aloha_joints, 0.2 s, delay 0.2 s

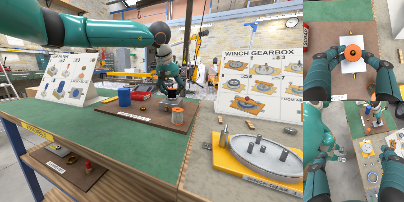R joints 100 55 -18 91 -55 110 -106, 366 -109 467, -10 62 -78, 99 17 1, 126, tips 0 -75 146, 12 74 147, -12 74 147. L joints 66 75 -51 100 -120 71 -33, 590 367 91, 52 12 -85, 22 -98 0, 31, tips 0 24 145, 12 -24 146, -12 -24 147. Torso joints 470. Base. Head 46 17. Camera 173 67 205, 66 69 -30, 72 -70 0
[1.147, 1.305, -0.897, 1.750, -2.093, 1.235, -0.577, 0.25, 0.000, 0.024, 0.145, 0.012, -0.024, 0.146, -0.012, -0.024, 0.147, 1.751, 0.960, -0.317, 1.589, -0.956, 1.914, -1.856, 1.00, 0.000, -0.075, 0.146, 0.012, 0.074, 0.147, -0.012, 0.074, 0.147, 0.470, 0.000, 0.000, 0.000, 0.801, 0.304]

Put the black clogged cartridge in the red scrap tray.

[1.206, 1.334, -0.866, 1.761, -2.029, 1.302, -0.605, 0.13, 0.000, 0.016, 0.143, 0.012, -0.019, 0.145, -0.012, -0.018, 0.145, 1.750, 0.960, -0.317, 1.589, -0.956, 1.914, -1.856, 1.00, 0.000, -0.075, 0.146, 0.012, 0.074, 0.147, -0.012, 0.074, 0.147, 0.470, 0.000, 0.000, 0.000, 0.799, 0.303]
